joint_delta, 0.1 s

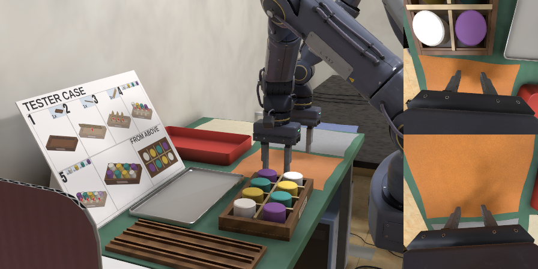R joints -16 39 -21 110 -13 34 98, 435 -207 27, 0 0 -100, 100 4 0, 47. L joints -17 55 17 98 -44 49 -24, 429 -17 28, -1 0 -100, 100 6 -1, 45. Torso joints 494. Base. Camera -7 1102 472, 48 -83 -28, -87 -50 -2

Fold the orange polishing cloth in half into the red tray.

R500501500500500499500500 L500501499500499498501500 B500500500
